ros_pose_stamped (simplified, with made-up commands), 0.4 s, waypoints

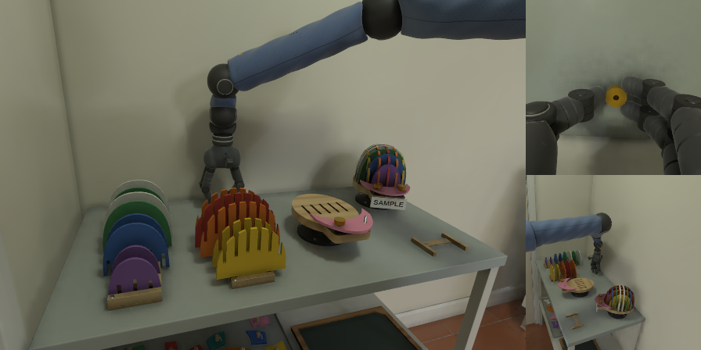R 951 -178 823, 2 -1 -100, 50 87 0, 16, tips 0 -20 177, 15 18 178, -15 19 178. Camera 266 432 1216, 62 -72 -32, -75 -66 5
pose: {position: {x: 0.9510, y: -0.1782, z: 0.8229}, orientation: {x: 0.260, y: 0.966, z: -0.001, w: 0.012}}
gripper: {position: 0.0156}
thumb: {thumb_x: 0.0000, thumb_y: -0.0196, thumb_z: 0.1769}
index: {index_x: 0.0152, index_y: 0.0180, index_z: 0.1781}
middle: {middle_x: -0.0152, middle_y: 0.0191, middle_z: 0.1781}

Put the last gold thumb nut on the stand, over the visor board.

pose: {position: {x: 0.9510, y: -0.1780, z: 0.8225}, orientation: {x: 0.259, y: 0.966, z: -0.001, w: 0.012}}
gripper: {position: 0.0000}
thumb: {thumb_x: 0.0000, thumb_y: -0.0099, thumb_z: 0.1730}
index: {index_x: 0.0152, index_y: 0.0122, index_z: 0.1762}
middle: {middle_x: -0.0152, middle_y: 0.0128, middle_z: 0.1762}
